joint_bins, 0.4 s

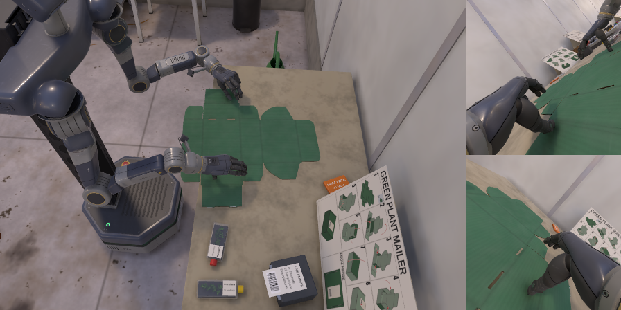R joints 60 17 -67 105 20 -52 -4, 541 -163 36, 35 10 -93, 90 25 37, 96, tips 14 -11 123, 21 106 124, 4 106 125, -13 107 122, -28 104 102. L joints 50 14 -26 84 85 -70 -81, 531 204 43, 51 -49 -71, -50 50 -71, 64, tips 14 -9 125, 24 -88 125, 6 -88 125, -10 -40 66, -22 -39 60. Torso joints 532. Base. Camera 591 -809 1119, -3 55 -83, 100 8 1

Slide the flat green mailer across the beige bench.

159 70 127 152 108 118 90 255 129 127 128 128 128 128 128 128 128 128 128 128 128 128 128 129 132 128 123 133 116 124 226 129 129 127 128 128 128 128 128 128 128 128 128 128 128 128 128 128 128 128
